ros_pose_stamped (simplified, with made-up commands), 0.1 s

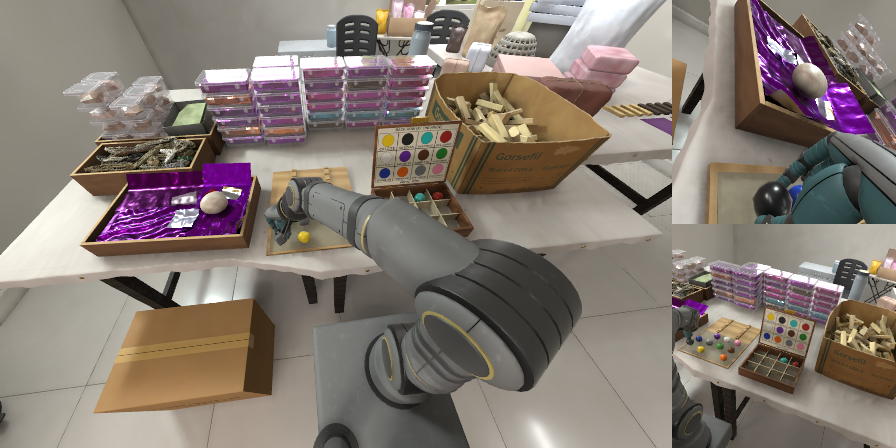R 383 243 50, 0 0 -100, 71 70 0, 15, tips 12 20 104, 13 59 105, 5 36 56. Base. Camera 15 149 525, 62 -9 -78, -14 -99 0
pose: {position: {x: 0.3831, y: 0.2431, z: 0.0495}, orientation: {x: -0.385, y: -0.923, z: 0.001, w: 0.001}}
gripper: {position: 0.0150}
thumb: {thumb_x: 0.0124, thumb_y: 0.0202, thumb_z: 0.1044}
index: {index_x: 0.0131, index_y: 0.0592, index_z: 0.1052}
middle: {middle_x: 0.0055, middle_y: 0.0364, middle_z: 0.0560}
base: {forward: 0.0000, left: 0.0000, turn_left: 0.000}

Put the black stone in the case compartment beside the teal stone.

pose: {position: {x: 0.3934, y: 0.2041, z: 0.0867}, orientation: {x: -0.385, y: -0.923, z: 0.001, w: 0.002}}
gripper: {position: 0.0004}
thumb: {thumb_x: 0.0128, thumb_y: 0.0275, thumb_z: 0.1032}
index: {index_x: 0.0138, index_y: 0.0521, index_z: 0.1039}
middle: {middle_x: 0.0055, middle_y: 0.0364, middle_z: 0.0543}
